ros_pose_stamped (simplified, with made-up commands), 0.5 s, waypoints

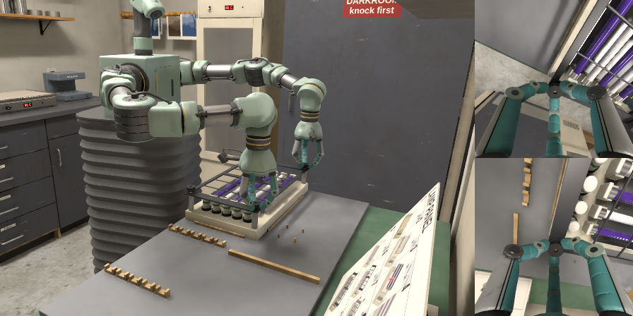R 519 -380 963, 0 0 -100, 52 85 0, 19, tips 0 -16 146, 18 11 147, -14 8 146. L 619 -16 965, 0 1 -100, -73 -68 0, 20, tips 0 19 146, 13 -10 145, -16 -8 146. Base. Camera 675 -1228 1359, -23 93 -30, 97 24 2
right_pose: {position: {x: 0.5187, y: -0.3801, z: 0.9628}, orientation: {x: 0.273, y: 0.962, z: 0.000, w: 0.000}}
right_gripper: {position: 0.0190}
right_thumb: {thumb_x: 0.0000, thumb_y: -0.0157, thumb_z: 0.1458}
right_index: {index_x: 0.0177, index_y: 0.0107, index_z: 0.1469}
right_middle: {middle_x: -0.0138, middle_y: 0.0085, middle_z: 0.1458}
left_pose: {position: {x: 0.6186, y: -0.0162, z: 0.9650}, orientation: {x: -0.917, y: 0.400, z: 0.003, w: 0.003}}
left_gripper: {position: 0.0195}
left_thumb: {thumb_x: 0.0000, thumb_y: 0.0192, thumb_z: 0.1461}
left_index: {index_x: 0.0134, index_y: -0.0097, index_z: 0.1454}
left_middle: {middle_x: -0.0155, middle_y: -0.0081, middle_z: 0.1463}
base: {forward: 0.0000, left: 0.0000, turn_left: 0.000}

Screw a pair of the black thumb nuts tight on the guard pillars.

right_pose: {position: {x: 0.5160, y: -0.3804, z: 0.9639}, orientation: {x: 0.603, y: 0.798, z: 0.001, w: -0.004}}
right_gripper: {position: 0.0043}
right_thumb: {thumb_x: 0.0000, thumb_y: -0.0009, thumb_z: 0.1379}
right_index: {index_x: -0.0010, index_y: -0.0027, index_z: 0.1357}
right_middle: {middle_x: 0.0046, middle_y: 0.0000, middle_z: 0.1353}
left_pose: {position: {x: 0.6180, y: -0.0181, z: 0.9666}, orientation: {x: -0.717, y: 0.697, z: 0.001, w: -0.002}}
left_gripper: {position: 0.0049}
left_thumb: {thumb_x: 0.0000, thumb_y: 0.0029, thumb_z: 0.1385}
left_index: {index_x: -0.0011, index_y: 0.0047, index_z: 0.1346}
left_middle: {middle_x: 0.0022, middle_y: 0.0054, middle_z: 0.1350}
